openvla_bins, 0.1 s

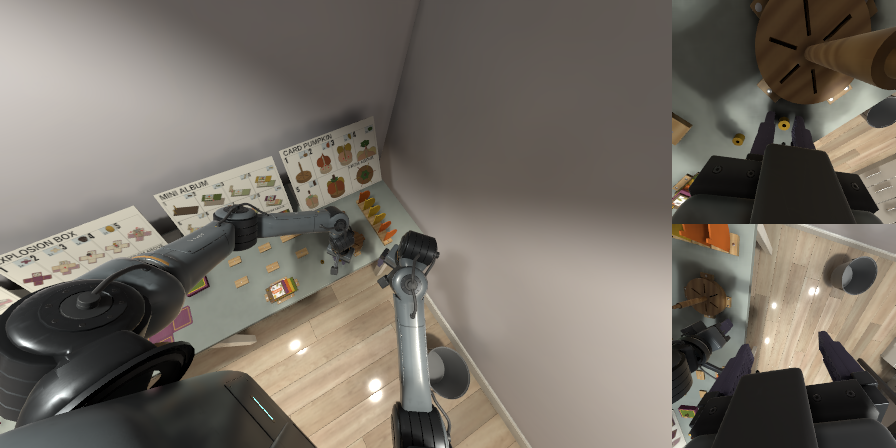R 183 148 705, 0 44 90, 79 55 -27, 94. L 17 144 943, 0 45 89, 90 40 -19, 26. Base. Camera 924, 0 -44 -90

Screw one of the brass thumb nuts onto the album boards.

128 128 128 128 128 128 255 128 128 128 128 128 128 20 128 128 128
